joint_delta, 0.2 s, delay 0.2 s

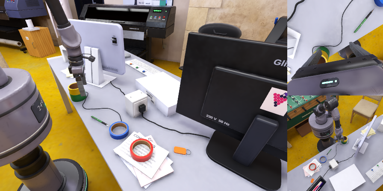R joints -23 39 129 0 13 22, 345 136 125, -1 1 -100, -11 -99 -1, 110. Torso joints 185. Camera 401 -647 564, 30 77 -57, 93 -36 0

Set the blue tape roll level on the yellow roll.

R660511465459525414500
